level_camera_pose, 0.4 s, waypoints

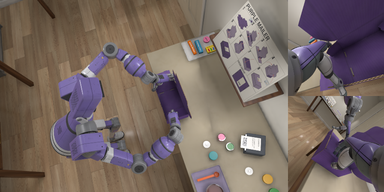R -33 1532 397, 19 93 31, -28 -25 93, 29, tips 15 25 124, 24 70 126, 6 69 125, -10 40 66. L -95 1545 644, -4 100 -3, -91 -5 -42, 96, tips 14 37 105, 23 -130 108, 4 -143 109, -16 -138 104. Base. Camera 1599, -15 93 34, 99 15 0
R492883349519593531472475593029t500500500i500500500m500500500r500500500 L476886411496600497409495458096t500500500i500500500m500500500r500500500 B500500500

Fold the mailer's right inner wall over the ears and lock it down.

R492889350551586498473518594028i499497499 L476887411496600498409495458096t501499501i500503502
